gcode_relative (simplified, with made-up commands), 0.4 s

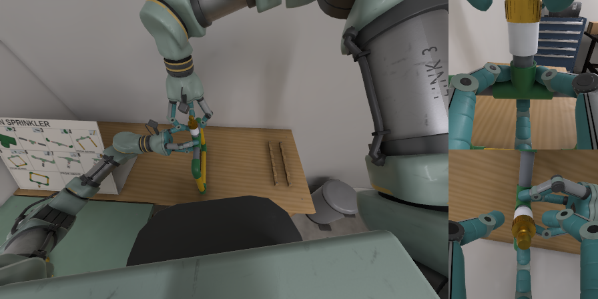R 452 48 291, 0 0 -100, 47 88 -1, 50, tips 0 -33 146, 29 16 146, -28 17 146. L 453 51 203, -3 -100 2, -86 3 50, 29, tips 0 21 145, 19 -10 146, -22 -13 146. Base. Head -7 53. Camera 99 -7 603, 60 -7 -80, -12 -99 0

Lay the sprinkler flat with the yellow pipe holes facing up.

T1 G91 G1 X-2.1 Y-33.5 Z30.7 A0.0 B0.0 C2.5 S49.5
T2 G91 G1 X-1.1 Y-5.3 Z4.3 A1.6 B0.2 C-0.3 S14.5
T2 M100 (index) -0.7 -1.0 -0.4
T2 M100 (middle) 0.2 0.7 -1.0
